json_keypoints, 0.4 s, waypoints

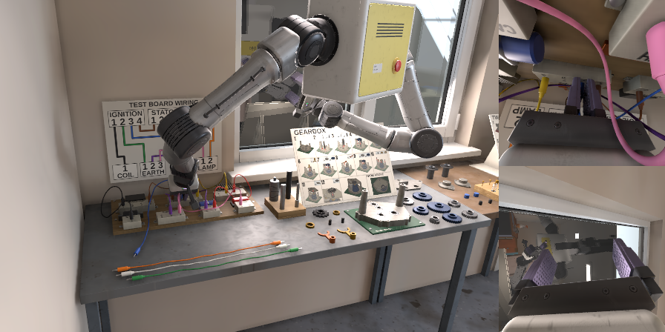R 283 -63 1185, 85 20 48, -52 38 76, 94. L 445 328 816, 50 -25 -83, 44 90 0, 9. Base. Camera -616 1081 1411, 65 -67 -35, -71 -70 3
{"right": {"points": [180.6, -86.6, 1127.0, 312.6, -84.9, 1141.1, 253.6, -41.1, 1228.2]}, "left": {"points": [384.2, 358.2, 915.7, 450.9, 340.8, 816.4, 438.1, 315.0, 816.5]}, "base": [0.0, 0.0, 0.000]}

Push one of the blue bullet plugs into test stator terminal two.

{"right": {"points": [180.0, -87.0, 1127.3, 312.1, -85.3, 1141.3, 253.1, -41.5, 1228.5]}, "left": {"points": [385.4, 357.6, 916.6, 454.4, 347.5, 816.5, 434.9, 308.2, 816.6]}, "base": [0.0, -0.1, 0.000]}
